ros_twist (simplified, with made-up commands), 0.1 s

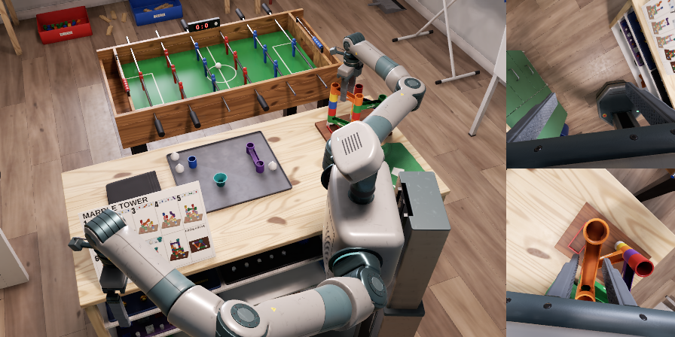R -33 -872 221, 0 0 -100, -62 -78 0, 43. L 628 271 500, 0 0 -100, 0 -100 0, 128. Base. Camera 295 916 1610, 3 -70 -72, -100 -3 -2

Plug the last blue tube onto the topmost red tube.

right_twist: {linear: {x: -0.003, y: 0.002, z: 0.037}, angular: {x: 0.00, y: 0.00, z: 0.00}}
right_gripper: {position: 0.043}
left_twist: {linear: {x: 0.000, y: 0.000, z: 0.000}, angular: {x: 0.00, y: 0.00, z: 0.00}}
left_gripper: {position: 0.128}
cmd_vel: {linear: {x: 0.000, y: 0.000}, angular: {z: 0.00}}
